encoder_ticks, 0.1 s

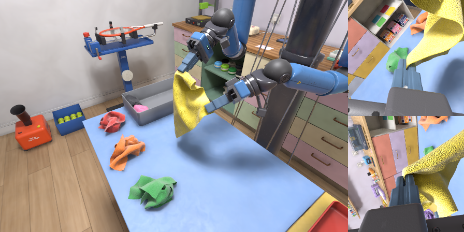R joints -26 -7 139 -17 -79 105, 492 -91 331, 82 7 -57, -57 -5 -82, 2. L joints -19 -16 126 8 -49 -53, 486 47 248, 78 -39 -48, -62 -49 -61, 2. Torso joints 777. Base. Camera 850 402 607, -42 -66 -62, -83 56 -3
1757,1965,3625,1850,1155,3247,2,1827,1862,3483,2142,1491,1442,2,777,0,0,2048

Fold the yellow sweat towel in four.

1768,1963,3617,1862,1153,3240,0,1798,1879,3516,2043,1417,1440,0,777,0,0,2048
